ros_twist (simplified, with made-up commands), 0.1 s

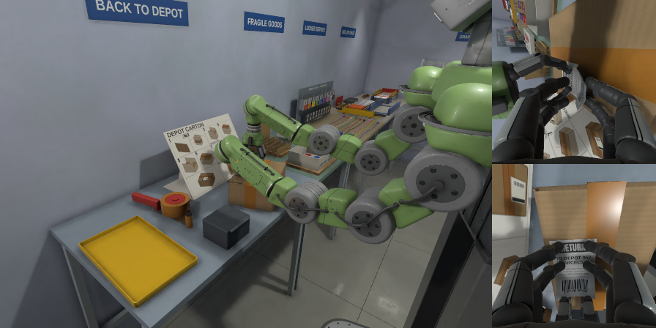R 635 -278 120, 0 1 -100, -100 -8 0, 30, tips 18 -23 146, 18 23 147, -18 22 147, -18 -23 147. L 628 -202 140, 6 -81 -59, -5 59 -81, 23, tips 19 24 147, 18 -15 146, -18 -15 146, -18 23 150. Base. Camera 256 750 614, 33 -85 -41, -92 -38 3

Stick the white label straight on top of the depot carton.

right_twist: {linear: {x: 0.000, y: 0.000, z: 0.000}, angular: {x: 0.00, y: 0.00, z: 0.00}}
right_gripper: {position: 0.030}
right_thumb: {thumb_x: 0.000, thumb_y: 0.000, thumb_z: 0.000}
right_index: {index_x: 0.000, index_y: 0.000, index_z: 0.000}
right_middle: {middle_x: 0.000, middle_y: 0.000, middle_z: 0.000}
right_ring: {ring_x: 0.000, ring_y: 0.000, ring_z: 0.000}
left_twist: {linear: {x: -0.002, y: 0.055, z: 0.005}, angular: {x: 0.00, y: 0.00, z: 0.00}}
left_gripper: {position: 0.024}
left_thumb: {thumb_x: 0.000, thumb_y: 0.000, thumb_z: 0.000}
left_index: {index_x: 0.000, index_y: -0.010, index_z: -0.010}
left_middle: {middle_x: 0.000, middle_y: -0.010, middle_z: -0.010}
left_ring: {ring_x: 0.000, ring_y: 0.000, ring_z: 0.000}
cmd_vel: {linear: {x: 0.000, y: 0.000}, angular: {z: 0.00}}
